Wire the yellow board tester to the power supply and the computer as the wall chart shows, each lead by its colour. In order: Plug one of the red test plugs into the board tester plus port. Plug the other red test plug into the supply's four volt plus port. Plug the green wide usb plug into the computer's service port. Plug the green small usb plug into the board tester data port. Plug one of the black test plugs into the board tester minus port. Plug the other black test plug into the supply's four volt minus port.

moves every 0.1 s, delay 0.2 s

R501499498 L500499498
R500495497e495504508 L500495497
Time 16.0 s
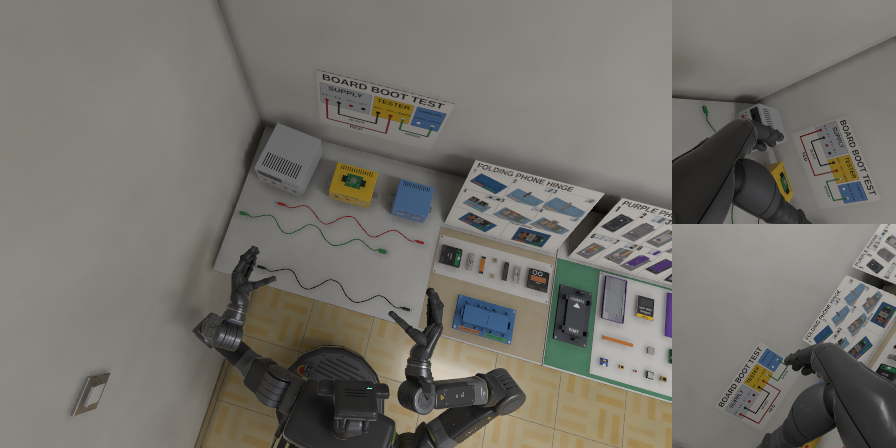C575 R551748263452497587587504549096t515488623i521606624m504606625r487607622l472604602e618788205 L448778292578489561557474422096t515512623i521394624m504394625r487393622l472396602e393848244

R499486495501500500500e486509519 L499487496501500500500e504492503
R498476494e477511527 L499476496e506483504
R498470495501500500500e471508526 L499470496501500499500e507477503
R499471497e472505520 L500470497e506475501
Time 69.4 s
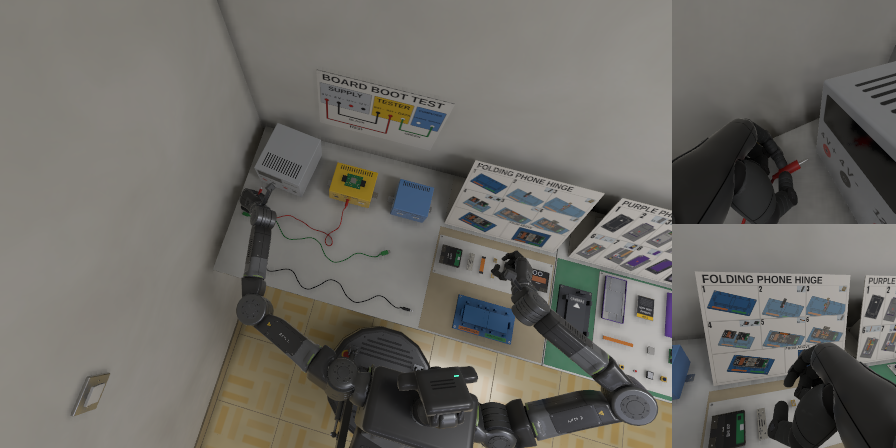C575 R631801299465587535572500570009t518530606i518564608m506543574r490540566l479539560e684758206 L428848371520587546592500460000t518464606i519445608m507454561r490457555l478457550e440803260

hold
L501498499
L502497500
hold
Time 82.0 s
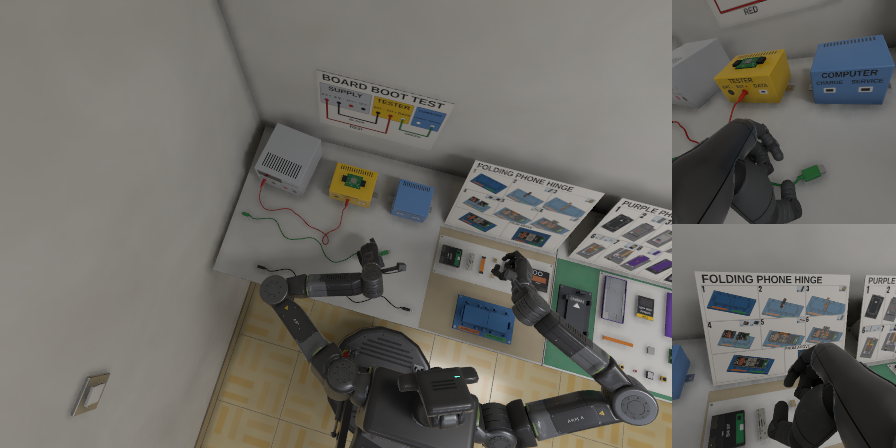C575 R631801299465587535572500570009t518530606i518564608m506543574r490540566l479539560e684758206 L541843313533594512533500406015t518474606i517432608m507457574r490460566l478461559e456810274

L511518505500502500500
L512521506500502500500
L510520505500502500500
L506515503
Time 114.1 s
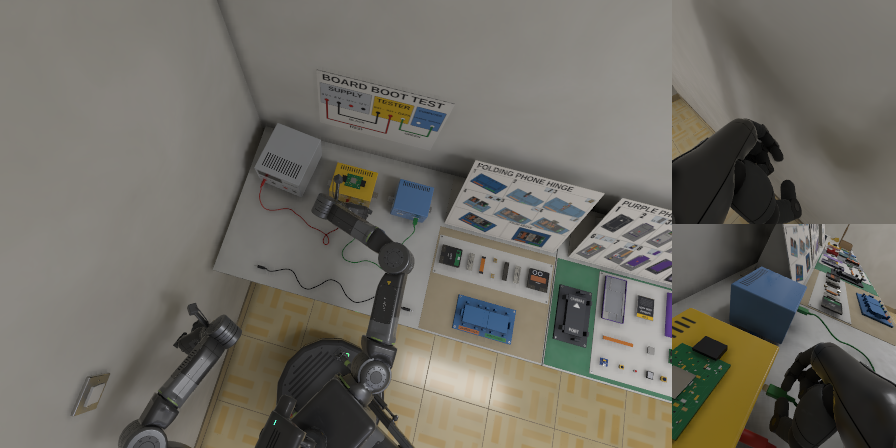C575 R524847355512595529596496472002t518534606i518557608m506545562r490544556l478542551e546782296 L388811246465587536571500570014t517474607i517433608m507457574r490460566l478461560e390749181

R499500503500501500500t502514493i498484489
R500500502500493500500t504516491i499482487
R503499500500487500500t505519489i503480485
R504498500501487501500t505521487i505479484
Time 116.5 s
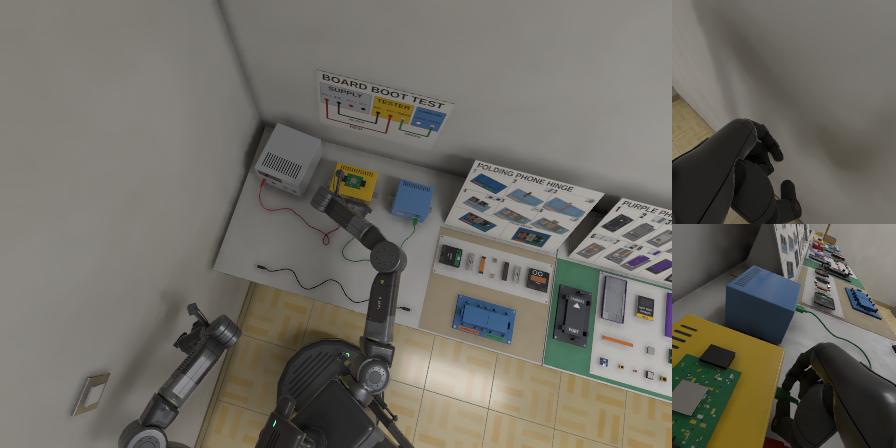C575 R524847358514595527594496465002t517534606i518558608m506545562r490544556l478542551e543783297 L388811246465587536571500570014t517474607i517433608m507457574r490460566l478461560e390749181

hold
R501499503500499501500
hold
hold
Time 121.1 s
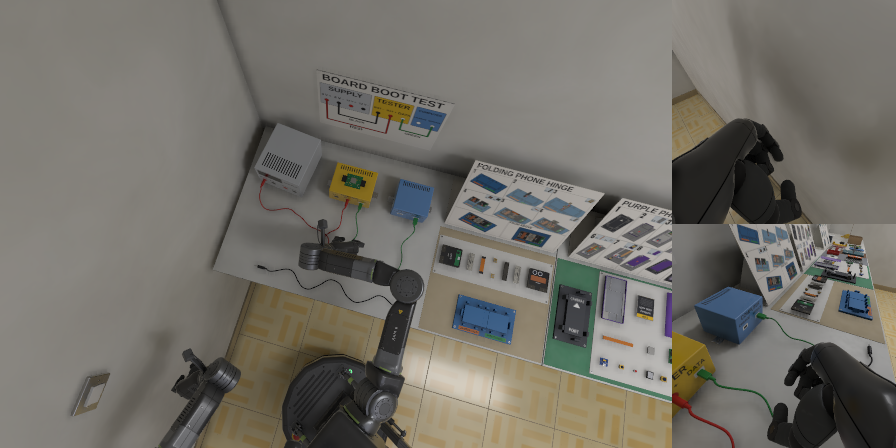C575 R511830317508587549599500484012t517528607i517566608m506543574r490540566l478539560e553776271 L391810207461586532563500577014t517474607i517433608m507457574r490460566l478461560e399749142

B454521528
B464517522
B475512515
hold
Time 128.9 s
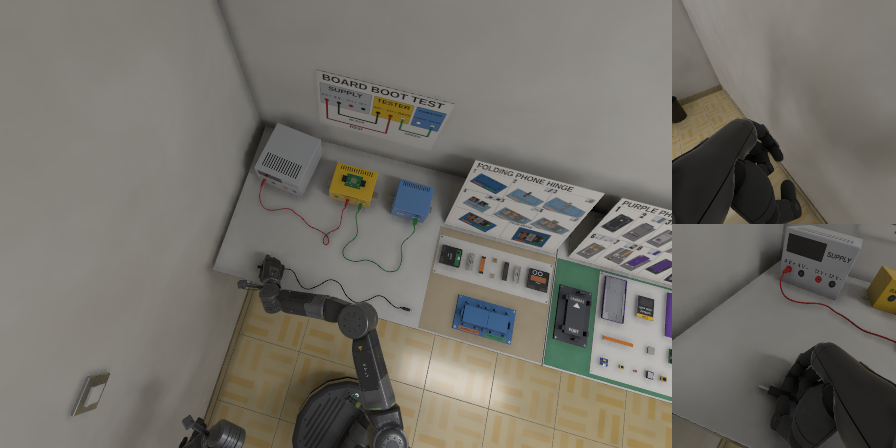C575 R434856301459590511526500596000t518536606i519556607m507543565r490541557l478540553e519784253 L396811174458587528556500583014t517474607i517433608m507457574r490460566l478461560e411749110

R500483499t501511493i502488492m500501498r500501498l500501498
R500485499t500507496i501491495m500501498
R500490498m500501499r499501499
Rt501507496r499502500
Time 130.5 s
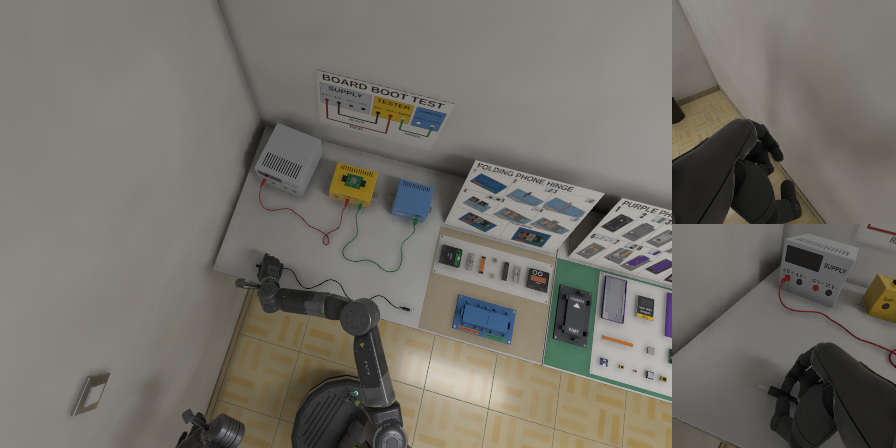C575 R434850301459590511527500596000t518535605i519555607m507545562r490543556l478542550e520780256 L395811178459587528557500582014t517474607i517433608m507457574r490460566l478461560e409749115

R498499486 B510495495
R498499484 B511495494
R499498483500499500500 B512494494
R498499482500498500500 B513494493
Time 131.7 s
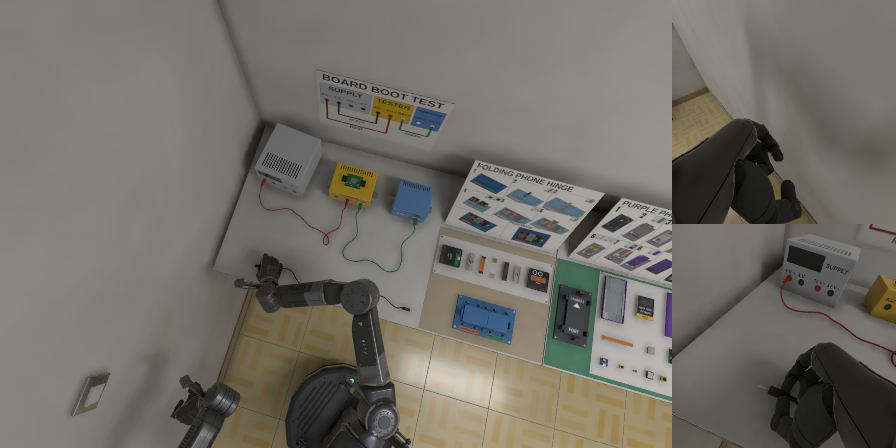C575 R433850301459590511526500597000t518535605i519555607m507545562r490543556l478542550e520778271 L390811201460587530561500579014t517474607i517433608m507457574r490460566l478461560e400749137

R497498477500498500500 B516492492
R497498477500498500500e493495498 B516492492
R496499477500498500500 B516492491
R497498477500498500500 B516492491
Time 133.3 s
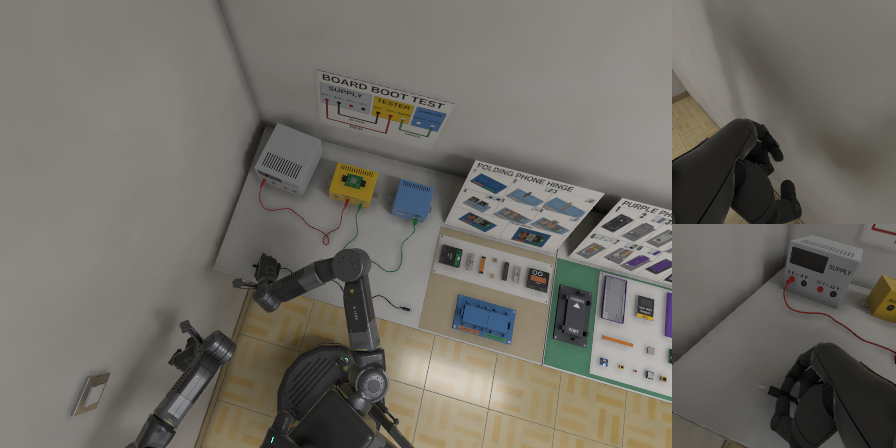C575 R431850301458590511526500597000t518535605i519555607m507545562r490543556l478542550e514776293 L385811236463587534568500573014t517474607i517433608m507457574r490460566l478461560e390749171

R498499487 B509496496
R498498489 B508496496
R498499490 B506497497
R499499491500499500500 B505498497
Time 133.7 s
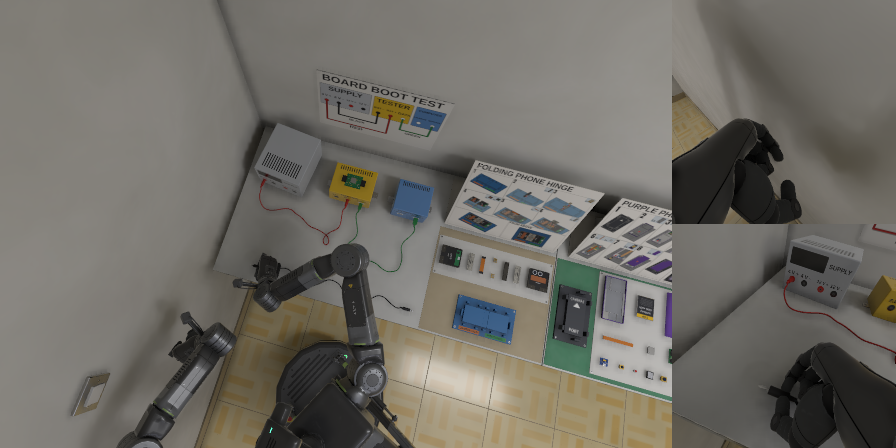C575 R431850302458590511525500597000t518535605i519555607m507545562r490543556l478542550e512776296 L385811241464587534569500572014t517474607i517433608m507457574r490460566l478461560e389749176

R500498492 B504498498
R500498495 B503498498
R500499497 B502499499
hold
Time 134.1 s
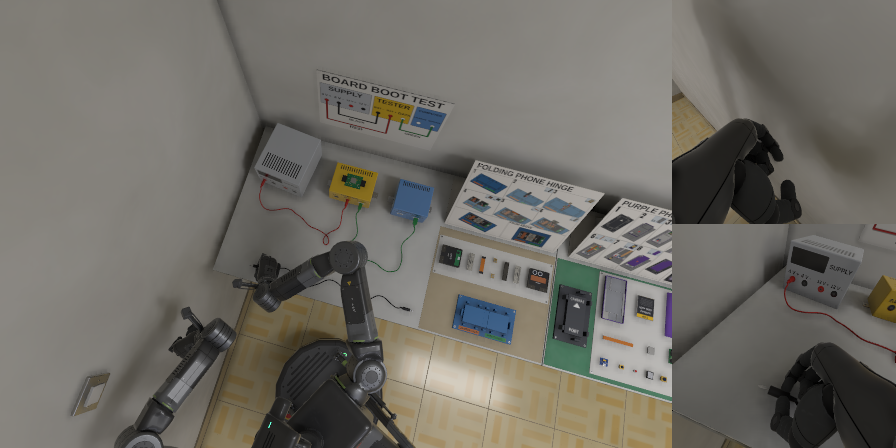C575 R431850301458590510525500597000t518535605i519555607m507545562r490543556l478542550e512776297 L385811243464587535570500572014t517474607i517433608m507457574r490460566l478461560e388749179

hold
hold
hold
hold
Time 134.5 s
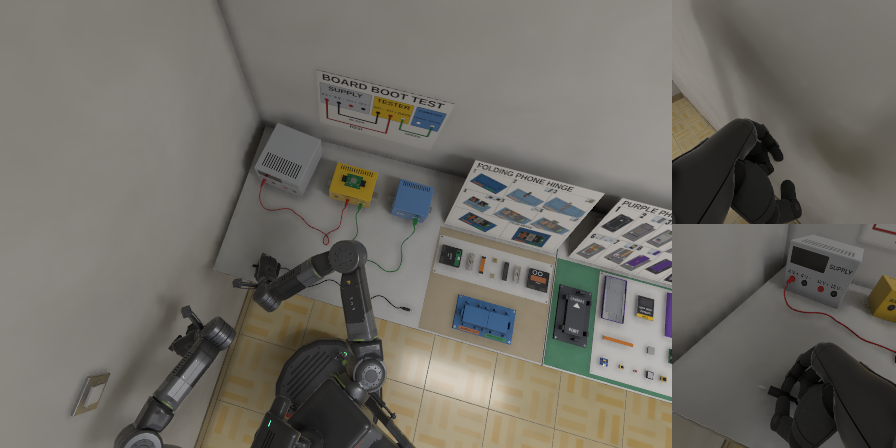C575 R431850301458590510525500597000t518535605i519555607m507545562r490543556l478542550e511776298 L385811244464587535570500572014t517474607i517433608m507457574r490460566l478461560e388749179

R503494501500503500500
R506488502500506500500
R510479506501511500500
R515473508501515500500
R518468511501518501500
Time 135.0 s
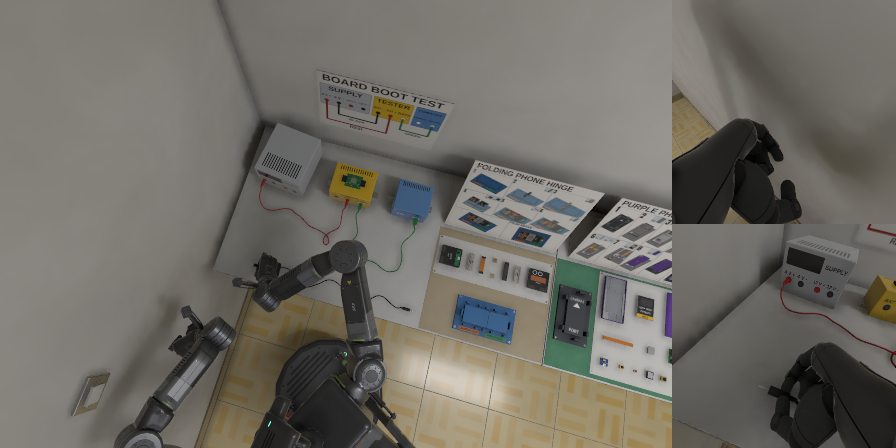C575 R433848302459590512530500595000t518535605i519555607m507545562r490543556l478542550e512774297 L385811244464587535570500572014t517474607i517433608m507457574r490460566l478461560e388749179

R521468513501520501500t500508496i502490493m500500501l500500501
R525475516501521500500t501511495i503488492
R529483518501521500500t501513493i502486490
R532492521502521500500i501487491
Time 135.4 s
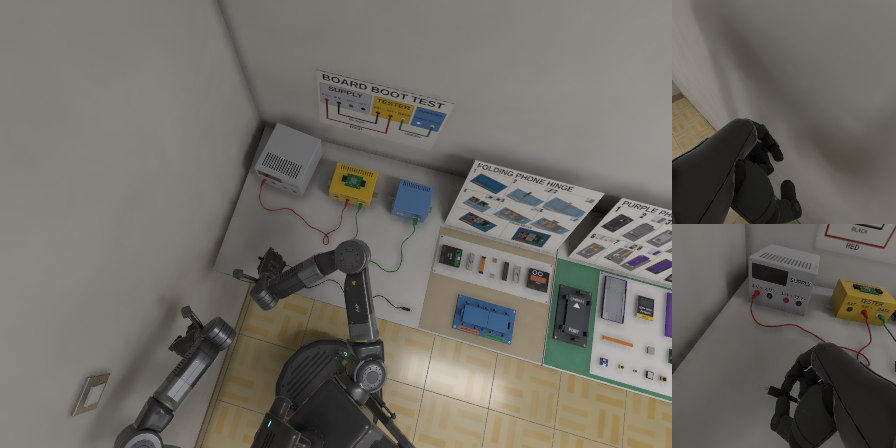C575 R440836307462590523552500585000t518535606i521555607m507545562r490543556l478542551e516770297 L385811244464587535570500572014t517474607i517433608m507457574r490460566l478461560e388749179

R534497523502520500500t501510495i502490493l501500500e514499502
R535499524501521500500t501507497i501492495
R535498524501521500500
R535499524501521500500t501508496
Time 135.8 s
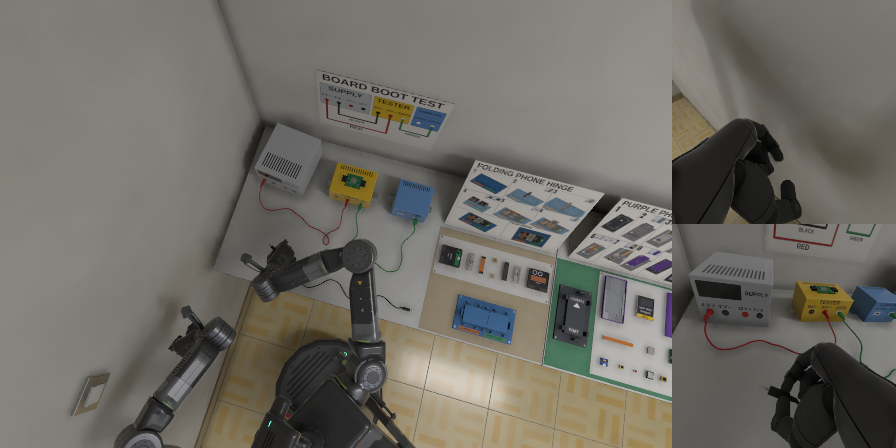C575 R453834317470589534573499568000t517535606i520555607m507545563r490544556l478542551e521770297 L385811244464587535570500572014t517474607i517433608m507457574r490460566l478461560e388749179

R534499523501520500500
R535499523502521500500
R535498523502521500500
R534499524501521501500
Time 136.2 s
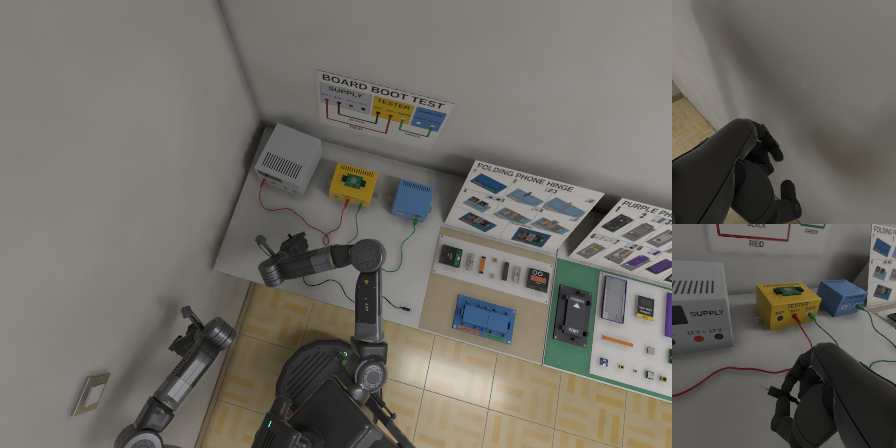C575 R466834327480589542589499545000t517535606i519555607m507545563r490544556l478542551e528772298 L385811244464587535570500572014t517474607i517433608m507457574r490460566l478461560e388749179

R534499524501521501500
R533501523501520500500
R532505522502520500500
R529512520502520500500
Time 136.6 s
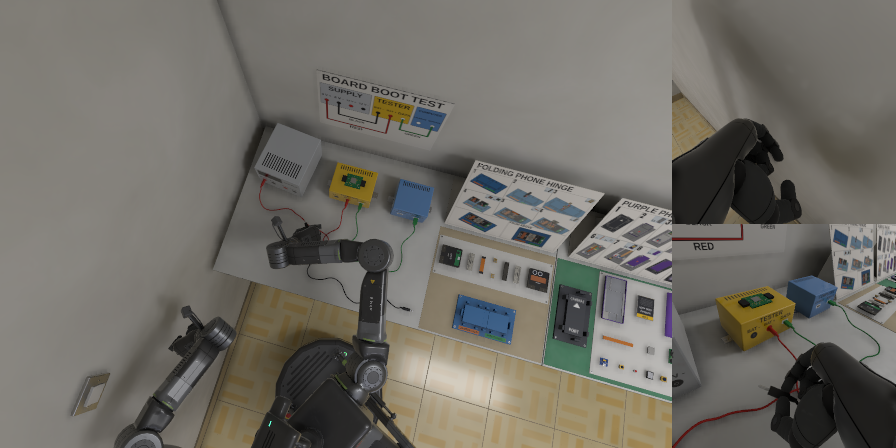C575 R480834337492588547598499519000t517535606i519555607m507545563r490544556l478542551e533774298 L385811244464587535570500572014t517474607i517433608m507457574r490460566l478461560e388749179

R526520518502521500500e495508502
R522526516501520500500e490512503
R518527515501518500500e489514503
R515523515501514501500
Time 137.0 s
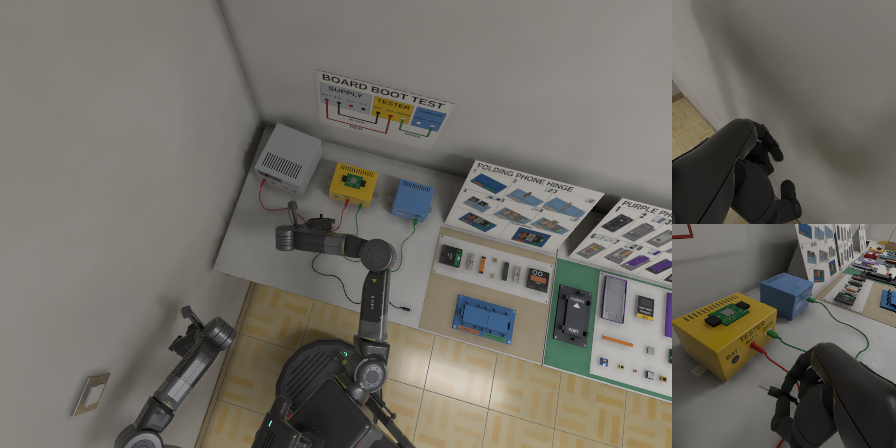C575 R492840345505587549600499491000t517535606i519555607m507545563r490544556l478542551e532778299 L385811244464587535570500572014t517474607i517433608m507457574r490460566l478461560e388749179

R512516514501510501500
R508507512
R504501507500502500500
R502498503
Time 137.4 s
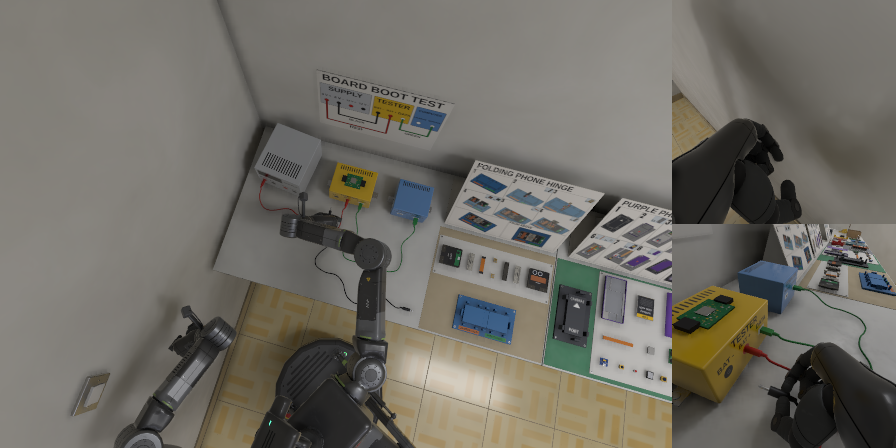C575 R497848351513587548597500474000t517535606i519555607m507545563r490544556l478542551e529782299 L385811244464587535570500572014t517474607i517433608m507457574r490460566l478461560e388749179

hold
hold
hold
R500498501498500501500
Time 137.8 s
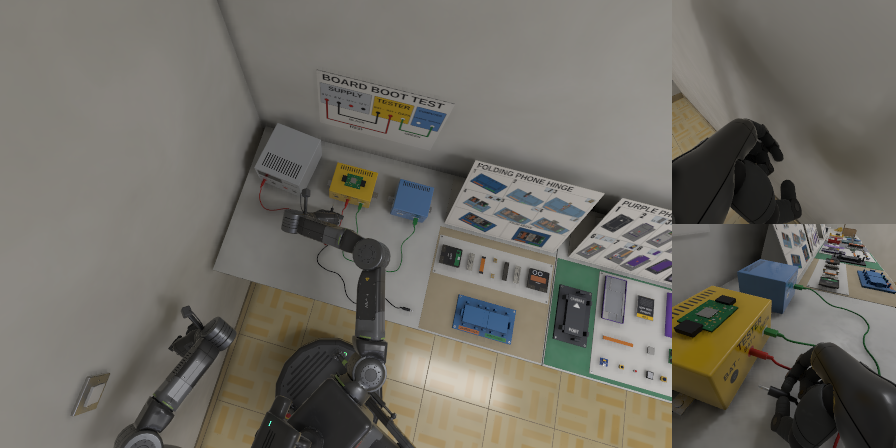C575 R498849353514587548596500473000t517535606i519555607m507545563r490544556l478542551e529783300 L385811244464587535570500572014t517474607i517433608m507457574r490460566l478461560e388749179

R501497504495500502500
R503495508491500503500
R505495511489500503500
R505495511489499503500
R504496510491499503500
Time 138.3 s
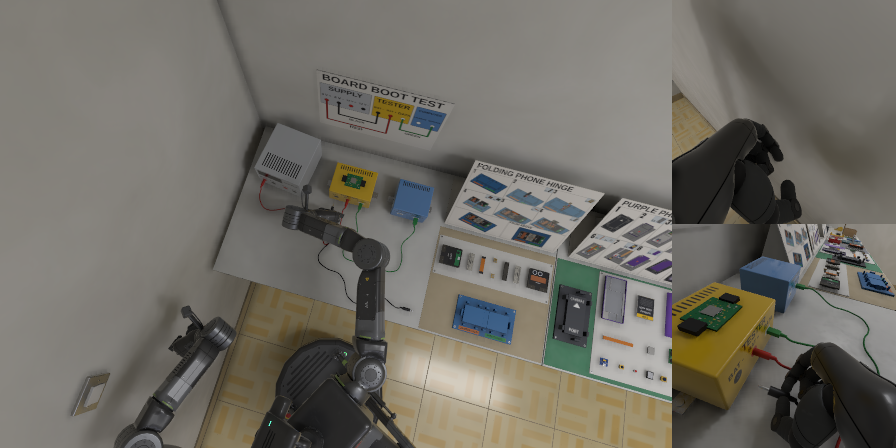C575 R499848355511591541596500473000t517535606i519555607m507545563r490544556l478542551e528783300 L385811244464587535570500572014t517474607i517433608m507457574r490460566l478461560e388749179

R503497507
R502498504
R501498501500500500500
hold
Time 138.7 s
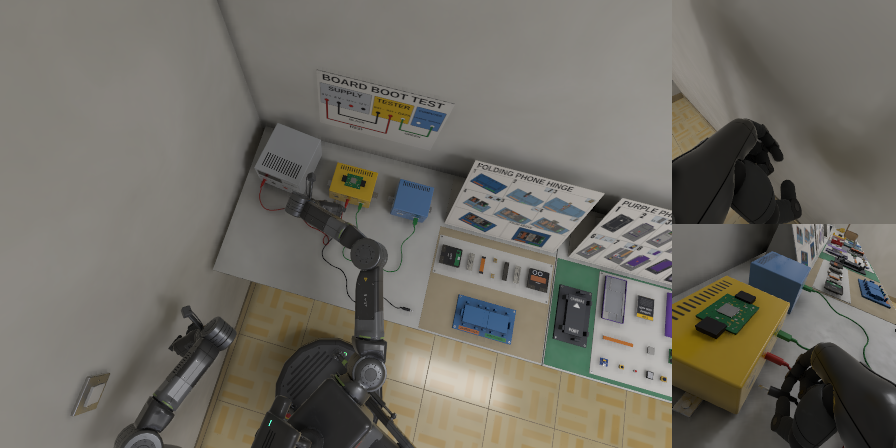C575 R500848359508595531596501474000t517535606i519555607m507545563r490544556l478542551e527783300 L385811244464587535570500572014t517474607i517433608m507457574r490460566l478461560e388749179

R500498499
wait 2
R501498500
R502498501
R502499502
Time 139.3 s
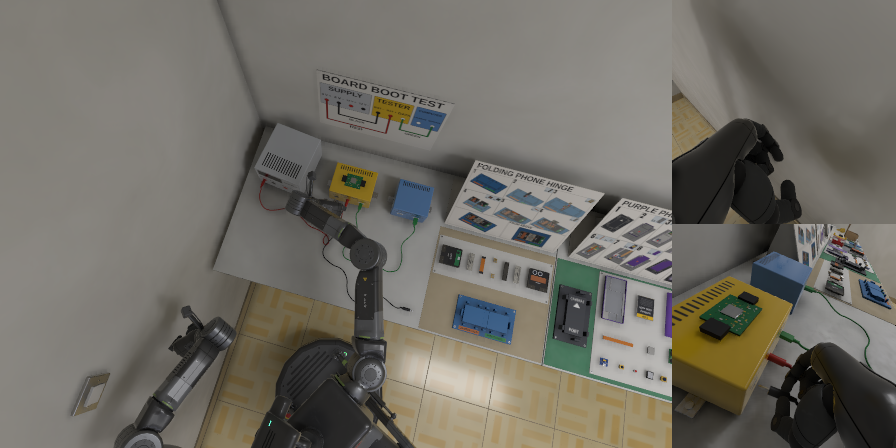C575 R500848359508595531596500474000t517535606i519555607m507545563r490544556l478542551e527783300 L385811244464587535570500572014t517474607i517433608m507457574r490460566l478461560e388749179

R502499503
R501498503
R501498503
R501498502
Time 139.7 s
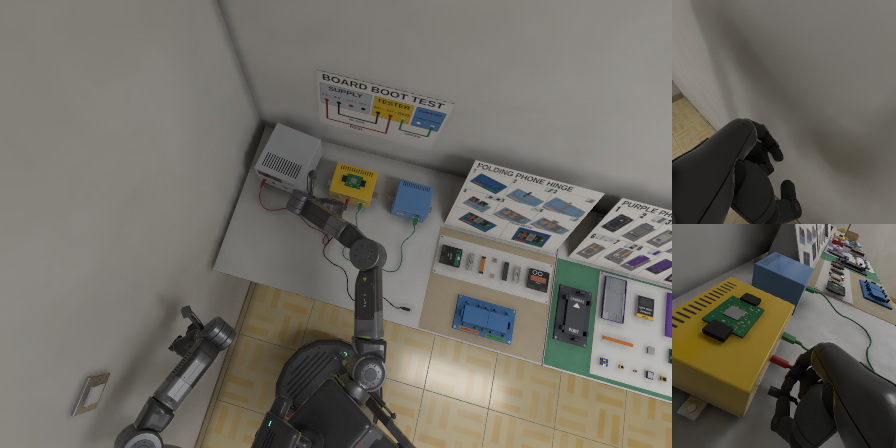C575 R501848360508595531596500474000t517535606i519555607m507545563r490544556l478542551e526783300 L385811244464587535570500572014t517474607i517433608m507457574r490460566l478461560e388749179

hold
Rt502510495i502490494
Rt503512493i503488492
Rt503515492i503486491
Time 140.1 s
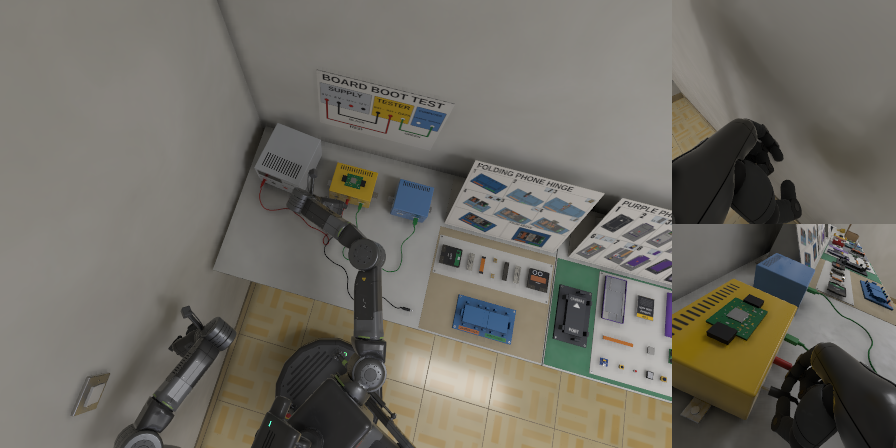C575 R501848361508595531596500474000t517535606i519555607m507545563r490544556l478542551e526783300 L385811244464587535570500572014t517474607i517433608m507457574r490460566l478461560e388749179

Rt503517490i503485489
Rt503519488i504483487
R500498500i504482486
R500497502t504521487i505480485
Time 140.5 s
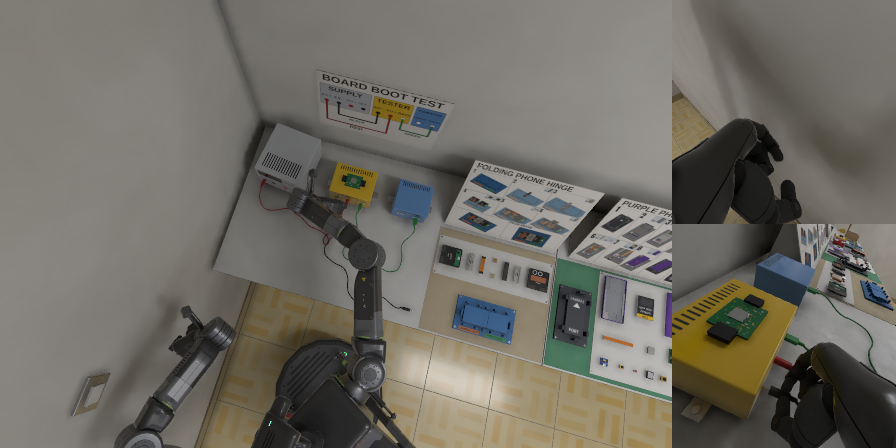C575 R501848361508595531597500474000t517535606i519555607m507545563r490544556l478542551e526783300 L385811244464587535570500572014t517474607i517433608m507457574r490460566l478461560e388749179

R499497504500502500500t504522487
R499497506500505500500
R499498505500507500500
R500498504501506500500
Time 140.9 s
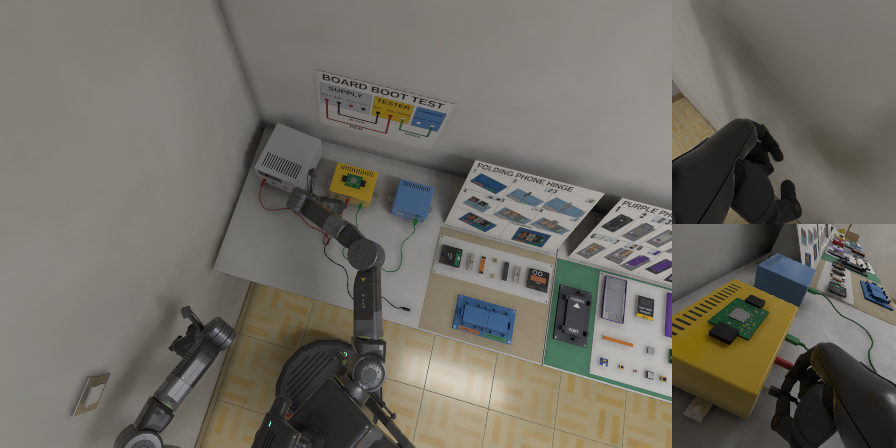C575 R501847362509595530596500472000t518536606i519555608m507545563r490544556l478542551e523784300 L385811244464587535570500572014t517474607i517433608m507457574r490460566l478461560e388749179

R501498504501502500500
R503498504501496500500
R504498504500492500500
R504498504500492500500
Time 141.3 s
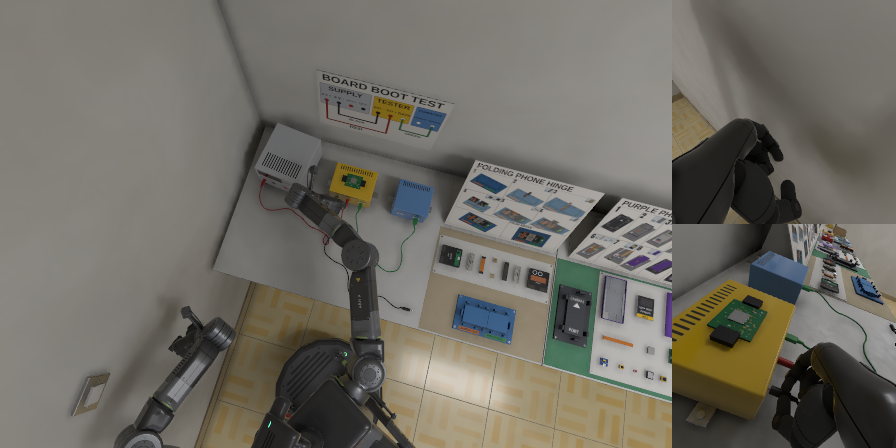C575 R500847363510595530594500467000t517537606i519556608m507545563r490544556l478542551e521785300 L385811244464587535570500572014t517474607i517433608m507457574r490460566l478461560e388749179

R502498505500496500500
R501498506501503500500
R500498506501509500500
R499498505501512500500
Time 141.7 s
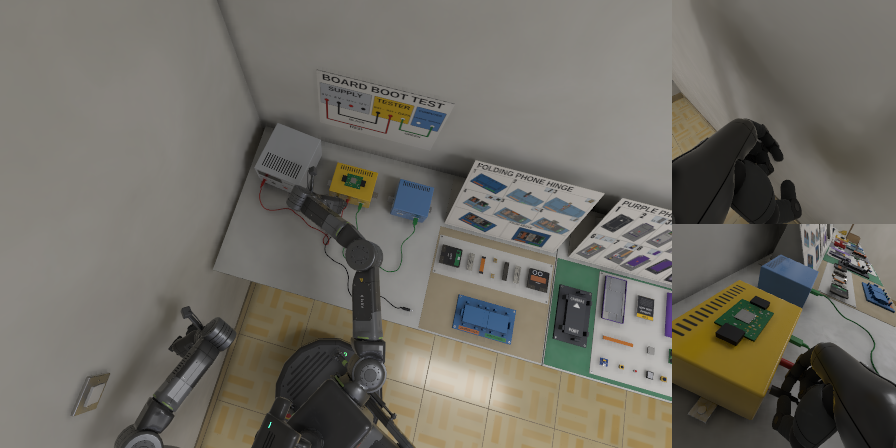C575 R501847363508595530597500474000t517537606i519556608m507545563r490544556l478542551e523784300 L385811243464587535570500572014t517474607i517433608m507457574r490460566l478461560e388749179

R499497504501511500500
R500498504501505500500
R501498505500498500500
R502498505500494500500
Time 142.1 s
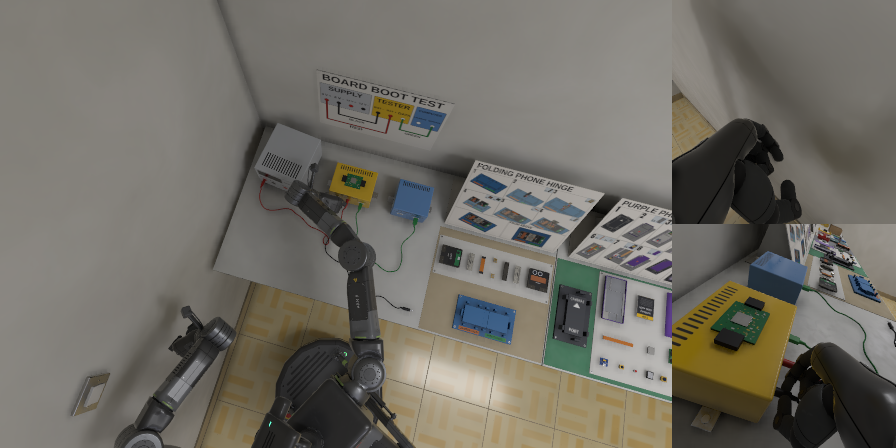C575 R501847364513595529592500461000t516537606i518556608m507545563r490544556l478542551e517787300 L385811244464587535570500572014t517474607i517433608m507457574r490460566l478461560e388749179

R503497505500494500500
hold
hold
R502498503501498500500
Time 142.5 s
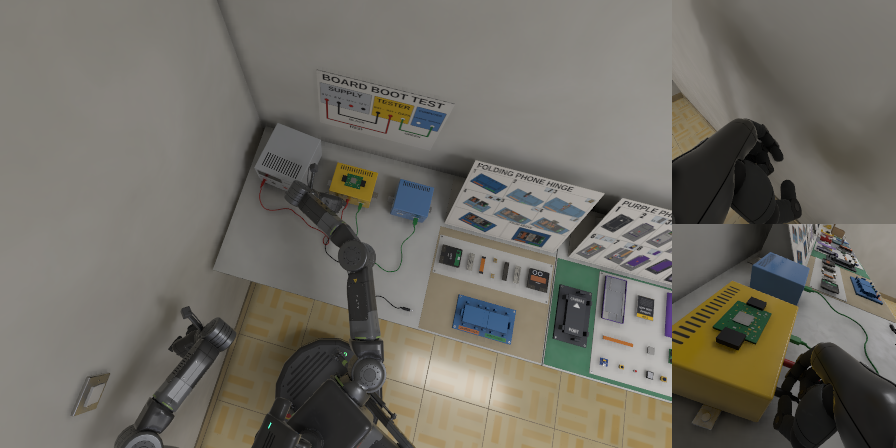C575 R501847364511595529594500467000t516537606i518556608m507545563r490544556l478542551e519786300 L385811243464587535570500572014t517474607i517433608m507457574r490460566l478461560e388749179

R502498501501496500500
R502498499501495501500
R501497498500496501500
R501497498500497500500
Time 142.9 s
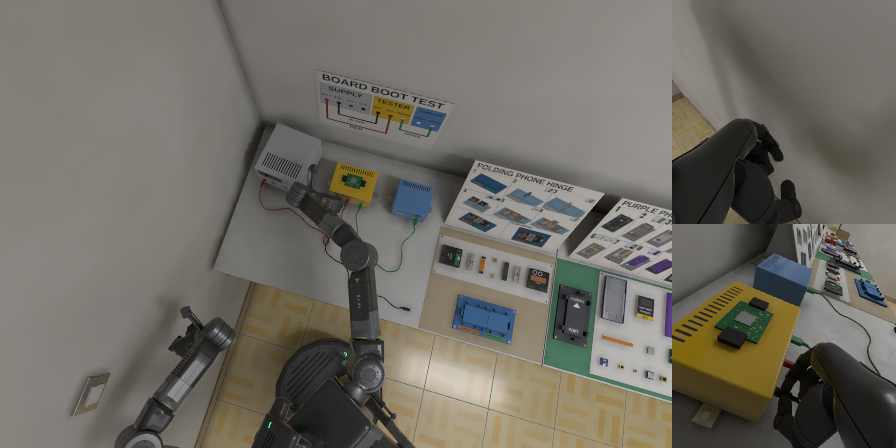C575 R501847364510595530595500470000t516537606i518556608m507545563r490544556l478542551e522785300 L385811244464587535570500572014t517474607i517433608m507457574r490460566l478461560e388749179

R500497498t503516490i504483489
Rt501506497i501494497
Rt499500500i500501500
Rt500499500
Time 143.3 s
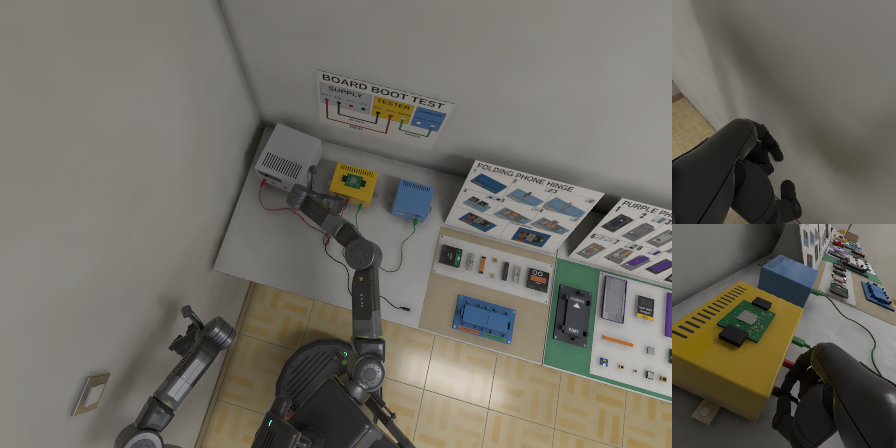C575 R501847364509595531596500473000t517537606i519556608m507545563r490544556l478542551e523784300 L385811244464587535570500572014t517474607i517433608m507457574r490460566l478461560e388749179

Rt500498500i500502500
Rt500498499i500502499
Rt500495500i499506499m500499502r500499501l500499501
Rt500493500i499507499m500499505r500500503
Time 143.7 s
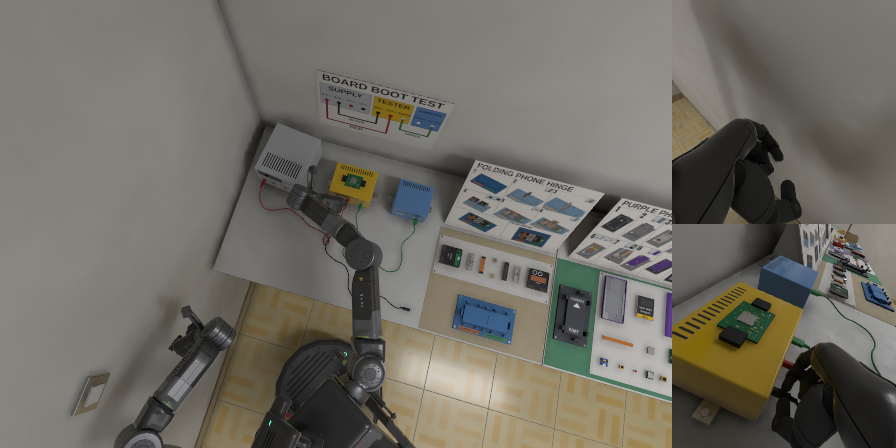C575 R501847364509595531596500474003t516534606i518558609m507545563r490544556l478542551e523784300 L385811244464587535570500572014t517474607i517433608m507457574r490460566l478461560e388749179

Rt501496500m500500506r500499504l501498505
Rt501499500i500502500m500500506r501496505l501499503
Rm500500505r500498506l501499506
R500496498m500499505r500500504
